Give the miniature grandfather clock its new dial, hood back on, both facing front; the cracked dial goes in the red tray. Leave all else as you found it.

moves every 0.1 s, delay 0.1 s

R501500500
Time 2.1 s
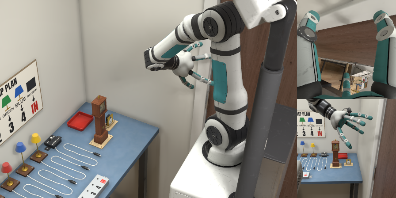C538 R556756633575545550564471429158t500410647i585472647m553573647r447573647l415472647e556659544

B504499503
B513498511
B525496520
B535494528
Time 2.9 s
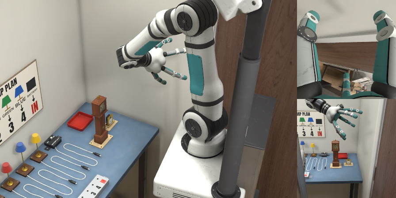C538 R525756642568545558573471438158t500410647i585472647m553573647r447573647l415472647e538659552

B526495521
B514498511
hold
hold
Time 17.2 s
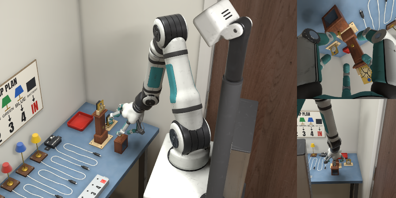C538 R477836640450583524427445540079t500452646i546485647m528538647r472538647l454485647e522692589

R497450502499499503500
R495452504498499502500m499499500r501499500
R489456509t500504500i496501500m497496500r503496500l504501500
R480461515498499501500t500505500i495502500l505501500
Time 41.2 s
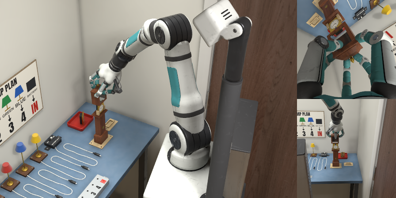C538 R453799654453586518424450541035t500474646i541486647m513521645r485522647l469489646e523683573

hold
hold
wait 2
R502499499
hold
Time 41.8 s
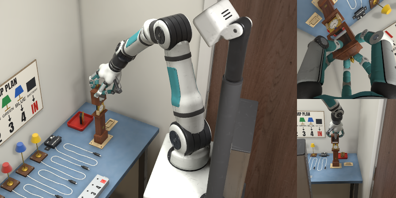C538 R453800654452586518424449541035t500474646i541486646m513521645r485522647l469489646e523684573

Rr502484493l516505493
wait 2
R501502501501500502500
R501506502502499504500
R502511501
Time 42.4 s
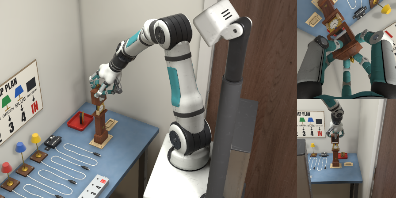C538 R453800654451585519425448541035t500474646i541486646m513521645r485522647l469489646e523684573

R502515500501500502500
R501517500
R501518500
R501519500
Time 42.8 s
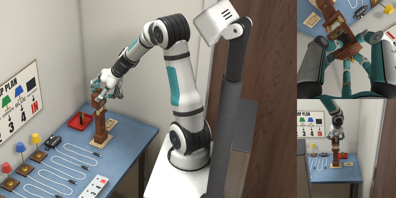C538 R453806655448583519427445540035t500474646i541486646m513521645r485522647l469489646e522685577

R501518499r501484493
R501514499
R501510499
R501505499
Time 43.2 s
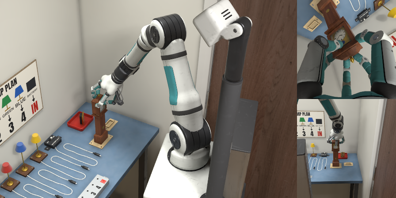C538 R453814655448583519427445540035t500474646i541486646m513520645r485522647l469489646e520688581

hold
hold
Rt500507497i487504496m501491497r501488495l512504495
R500499499t500502499i496501499m500497499r500496499l504501499
Rt500499500i501500500m500501500r499500500l499500500
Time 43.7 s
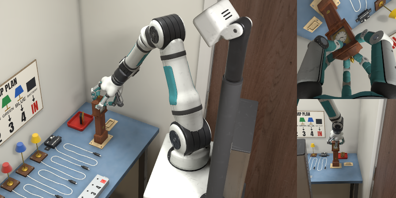C538 R453816655448583520427445540036t500473646i541486646m513521645r485522647l468489646e519689582

Rr499501500
Rt500499500i501500500m501501500
Rt500499500r499501500l500499500
R501499500t500497500i503499500m503502500r498502500l498499500
Rt500490500i507498500m507507500r494508500l493498500
Rt500492501i502500500m505505501r496505500l497499500
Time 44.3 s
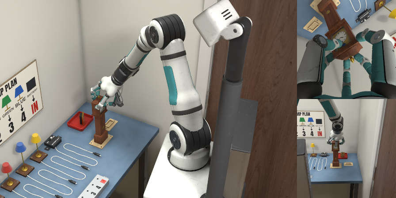C538 R453815655448583520427445540042t500470646i544485647m515523646r483524647l466488647e519689582

R503495498i502499500m505505501r496504500l497499500
R507489497t500496500i504499500m505505501r496504500l496499500
R513481495t500493500i507498500m506508500r495507500l493498500
R518475493t500497500i502499500m503503500r498502500l498500500
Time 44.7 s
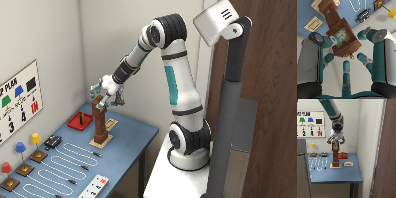C538 R455812654448583520427445540059t500462647i549484647m521530647r478530647l461487647e520687580

R523470490t500497500i503499500m503503500r498503500l497499500
R528468488t500496500i505498500m503504500r497504500l495499500
R528470488499500499500t500492500i509497500m505507500r495507500l492497500
R525475489t500489500i511497500m507509500r494509500l490497500
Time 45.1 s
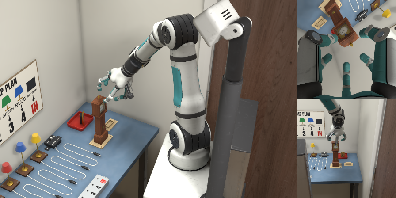C538 R465800650448583520427445540071t500456647i554482647m525535647r474535647l456486647e529681569

R519483492t500489500i511496500m507510500r493510500l489496500
R512489495t500489500i511497500m507510500r493510500l489496500
R506494497i507498500l493498500
R503497499i503499500
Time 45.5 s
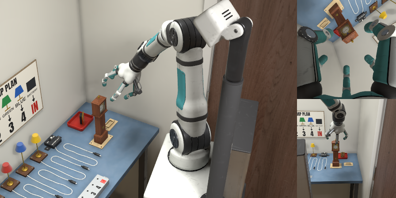C538 R473793647449584519426445540098t500443647i567478647m533546647r467546647l443481647e534678560

Ri499500500l500500499
Rl501500500
Ri497501500
Ri497501500
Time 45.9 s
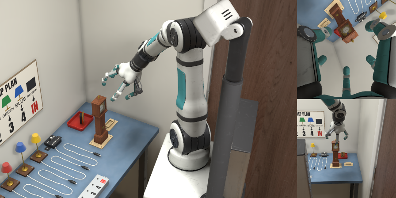C538 R473792647449584519426446540103t500440647i567478647m535548647r465549647l442481647e534678559

Ri497501500
Ri497501500
Ri497501500
Ri497501500
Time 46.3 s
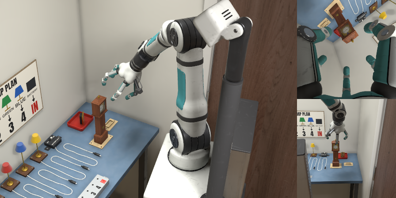C538 R473792647449584519426446540103t500440647i564479647m535548647r465549647l443481647e534678559

Ri497501500
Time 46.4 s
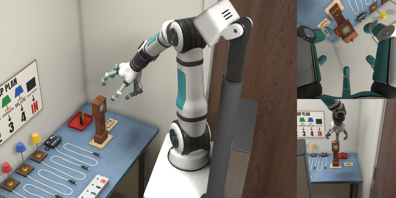C538 R473792647449584519426446540103t500440647i563479647m535548647r465549647l443481647e534678559

Ri497501500
Ri497501500
Ri497501500
Ri497501500
done
